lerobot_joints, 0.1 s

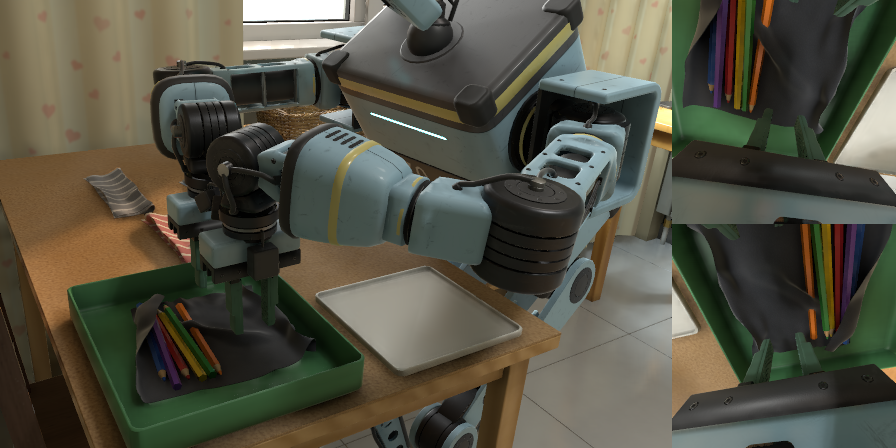R joints 123 14 -84 89 89 -95 -8, 521 -10 62, -1 1 -100, 99 -12 -1, 33. L joints 123 28 -85 94 90 -95 -31, 539 116 62, -3 1 -100, -99 12 3, 32. Torso joints 279. Base. Camera 919 730 506, -58 -71 -40, -78 62 5
{"right_j1.pos": 122.7, "right_j2.pos": 13.5, "right_j3.pos": -84.3, "right_j4.pos": 88.8, "right_j5.pos": 88.6, "right_j6.pos": -94.5, "right_j7.pos": -7.8, "right_grip.pos": 30, "left_j1.pos": 123.0, "left_j2.pos": 28.1, "left_j3.pos": -84.6, "left_j4.pos": 94.3, "left_j5.pos": 89.8, "left_j6.pos": -95.5, "left_j7.pos": -31.0, "left_grip.pos": 29, "t1.pos": 279.0, "forward.pos": 0.0, "left.pos": 0.0, "turn_left.pos": 0.0}

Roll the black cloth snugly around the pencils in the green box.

{"right_j1.pos": 123.2, "right_j2.pos": 13.3, "right_j3.pos": -84.8, "right_j4.pos": 87.7, "right_j5.pos": 88.3, "right_j6.pos": -94.1, "right_j7.pos": -8.8, "right_grip.pos": 30, "left_j1.pos": 123.2, "left_j2.pos": 27.1, "left_j3.pos": -84.6, "left_j4.pos": 91.5, "left_j5.pos": 89.1, "left_j6.pos": -95.2, "left_j7.pos": -32.7, "left_grip.pos": 29, "t1.pos": 278.4, "forward.pos": 0.0, "left.pos": 0.0, "turn_left.pos": 0.0}
